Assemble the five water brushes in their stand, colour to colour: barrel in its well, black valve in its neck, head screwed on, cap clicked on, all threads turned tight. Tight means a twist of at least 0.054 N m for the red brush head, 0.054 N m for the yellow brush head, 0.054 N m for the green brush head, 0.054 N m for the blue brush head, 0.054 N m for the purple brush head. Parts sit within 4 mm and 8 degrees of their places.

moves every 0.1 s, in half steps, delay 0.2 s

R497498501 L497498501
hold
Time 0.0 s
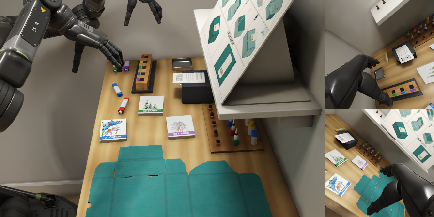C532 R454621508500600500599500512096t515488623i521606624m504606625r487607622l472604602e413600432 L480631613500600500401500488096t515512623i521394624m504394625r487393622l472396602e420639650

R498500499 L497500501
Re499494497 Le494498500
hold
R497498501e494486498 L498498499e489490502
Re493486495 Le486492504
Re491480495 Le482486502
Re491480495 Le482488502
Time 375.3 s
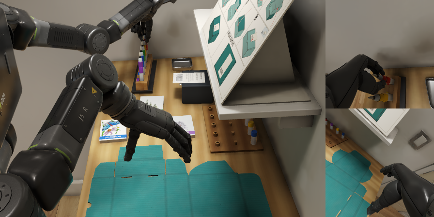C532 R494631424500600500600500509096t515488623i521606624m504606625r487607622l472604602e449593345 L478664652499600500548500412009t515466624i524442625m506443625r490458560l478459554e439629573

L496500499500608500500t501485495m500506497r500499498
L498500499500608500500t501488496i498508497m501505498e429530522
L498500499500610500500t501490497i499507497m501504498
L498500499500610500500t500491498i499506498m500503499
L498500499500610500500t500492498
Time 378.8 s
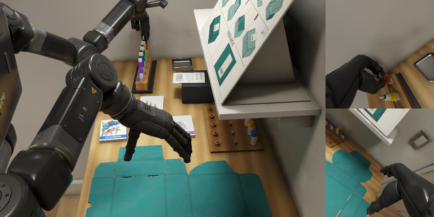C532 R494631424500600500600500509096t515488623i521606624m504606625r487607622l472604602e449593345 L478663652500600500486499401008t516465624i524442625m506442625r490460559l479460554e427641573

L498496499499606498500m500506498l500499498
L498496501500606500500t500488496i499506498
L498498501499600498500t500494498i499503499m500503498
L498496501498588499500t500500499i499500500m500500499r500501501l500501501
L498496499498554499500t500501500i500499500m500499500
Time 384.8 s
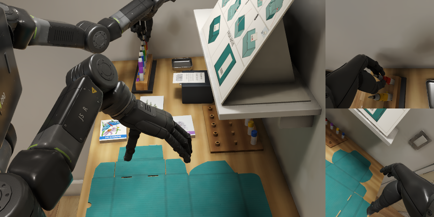C532 R494631424500600500600500509096t515488623i521606624m504606625r487607622l472604602e449593345 L478663652500600500556500417009t515466624i524442625m506441625r491460562l479461556e439627574

L497498497499596498500t500492498m500504499l500500498
L496498499499604498500t500491497r500500497l500499498
L496498499500606500500t500489497m500505498r499499498l500499498e429532522
L498498499500606500500l500499498
L498496501500606500500r500499499
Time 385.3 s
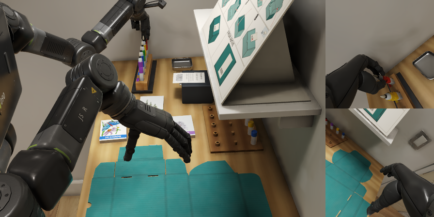C532 R494631424500600500600500509096t515488623i521606624m504606625r487607622l472604602e449593345 L478663652500600500482500402009t515466624i524443625m506442625r491460558l479460553e426642573

L498496501499606498500t500490497r500499499l500499499
L498496501499606498500t500491497m500504498
L498496501499596498500t500496499i499502499m500502499
L498496501498582499500t500501500i500499500m500499500r500501501l500501500
L498496499i500499500
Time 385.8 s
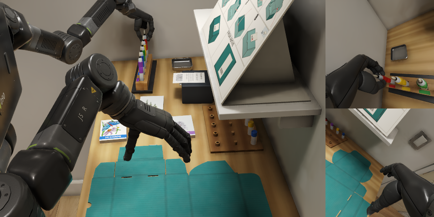C532 R494630424500600500600500509096t515488623i521606624m504606625r487607622l472604602e449593345 L478663652499600501410499457009t515466624i524442625m506442625r490459557l478458551e414639583

L497496497499498498500t500502500i500499500m500498500
L499498496500462500500t500502500i500498500m500498500
L499498496500442500500t500504500i500496500m500496500
L499498498500424500500t500505500i500493500m500494500r500500502l501502502
L499498498500410500500t500503500r500499505l501501505e516544460
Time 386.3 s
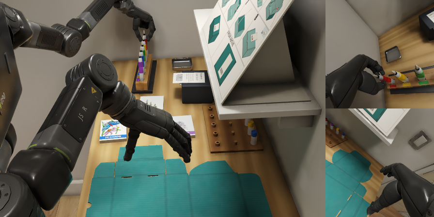C532 R494631424500600500600500509096t515488623i521606624m504606625r487607622l472604602e449593345 L478663653500600500406500467015t515469624i524439626m506439625r490460558l478459551e413634586

L501498498500404500500t500502500r500500505
L503498497500400500500r500501503l500500503
L501498498501400502500r500501503l500500502
L501496498501400502500l500500502
L501496498501400502500
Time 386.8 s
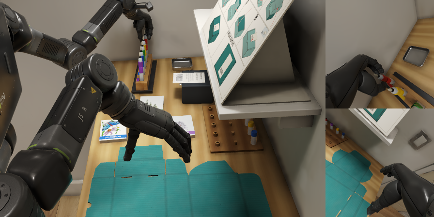C532 R494630424500600500600500509096t515488623i521606624m504606625r487607622l472604602e449593345 L478663652501600499460500408024t515473624i524433626m506433625r490460563l479461556e417644577

L501496498501400502500t500499500i500502500m500501500r500499502l500500502
L501496498501408502500t500495500i500506500m500505500
L499496498501422502500
L499496498501450502500t500496500i500506500m500505500
L498496499t500496500m500505500
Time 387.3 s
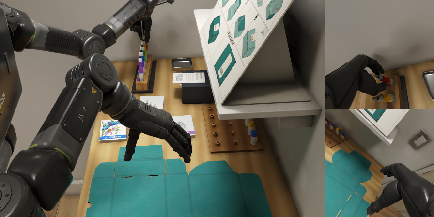C532 R494631424500600500600500509096t515488623i521606624m504606625r487607622l472604602e449593345 L478663652500600500543500410019t515471624i524437626m506436625r490460566l478461559e434634573

L498496499500494500500t499500500i499501500m501500500
Lt500494499i499504499m500503499r500500499
Lt501487495i498507497m500506497r500500497l501500497
Lt502481493i498510496m499509496
Lt502483494r500500497
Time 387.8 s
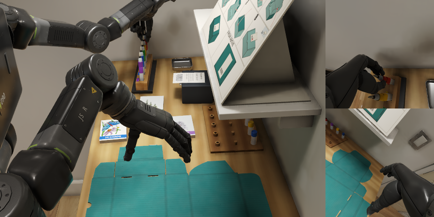C532 R494631424500600500600500509096t515488623i521606624m504606625r487607622l472604602e449593345 L478663652500600500557500418011t515467624i524441626m506440625r490460566l478461559e439627574

Li499509497m499509496r499500497l500500498
L498498499500512500500l500500498
L498498499500540500500r500500497l500499498
L497498497500568500500m500507497r500499497l501499498
L497498497500588500500
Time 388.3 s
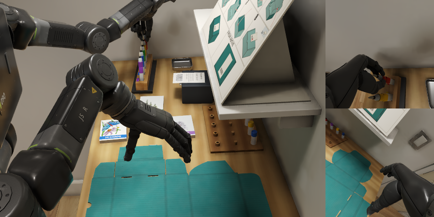C532 R494631424500600500600500509096t515488623i521606624m504606625r487607622l472604602e449593345 L478663652500600500552500414007t516465624i524443625m505442624r490460561l479460555e438628574

L495498497500600500500t500484494r500499497l500499498
L496496499499606498500
L496496499499606498500
L498496501500606500500t500485495r500499499l500499498
L498496501500606500500
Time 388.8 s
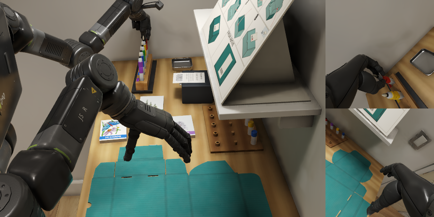C532 R494630424500600500600500509096t515488623i521606624m504606625r487607622l472604602e449593345 L478663652500600500462500408007t516465623i524443625m505442624r490459557l478459552e420644575

L498498501498606499500
L498498499498600499500t500491497i499505498m500504498
L498496499499588498500t500498500i500501500m500501500l500500501
L498496499499564498500t500501500i500499500m500499500
L498496499498516499500t500501500i500498500m500499500
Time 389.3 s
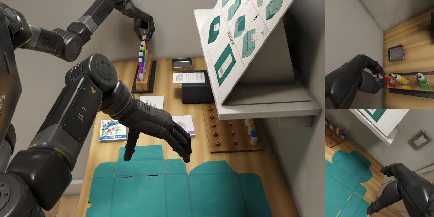C532 R494630424500600500600500509096t515488623i521606624m504606625r487607622l472604602e449593345 L478663652499600500406499466008t516465624i524443625m505441625r490458556l478458551e413637584

L498498499500474500500t500502500i500498500m500498500
L497498497500448500500t500502500i500498500m500497500
L499498496500432500500t499506500i500494500m500494500r500502502l500500501
L501498498500416500500t499505500m501495500r500503504l501503503
L501498498500404500500i499495500r500501506l500502503
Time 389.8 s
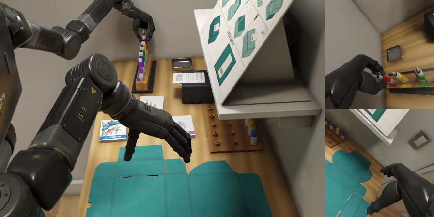C532 R494630424500600500600500509096t515488623i521606624m504606625r487607622l472604602e449593345 L477663653500600500412500453016t516469624i524438625m505437625r490458557l478458552e412638584

L501496498500402500500r500500505l501502505
L501496498500402500500m500499500r500500503
L501496498501400502500r500500502l501501504
L501498498501400502500r500500502l500500502
L501496498501400502500l500500502
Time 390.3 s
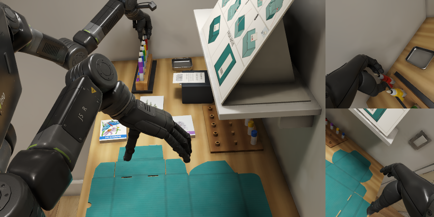C532 R494630424500600500600500509096t515488623i521606624m504606625r487607622l472604602e449593345 L478663652500600499470500405024t515473624i523433625m506434625r490460563l479461557e418643577

L501496498501406502500t500496500i500504500m500504500r500500502
L501496498501416502500
L499496498501436502500t500496500i500504500m500504500
L498496499502466501500t500497500i500505500m500504500
Lt500497500m500504500
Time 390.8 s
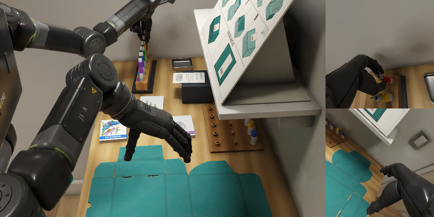C532 R494631424500600500600500509096t515488623i521606624m504606625r487607622l472604602e449593345 L478664652500600500553500415017t515469624i523437625m506437625r490460566l479461560e437629574

Lt500497500m500504500
Lt500499500i500501500m500500499
L499496498498502499500t500494498i499503499m500501499r500500498l500500498
L499496498498524499500t500492498m500502499r500500497l501500497
L498498499500554500500i499505498m500504499
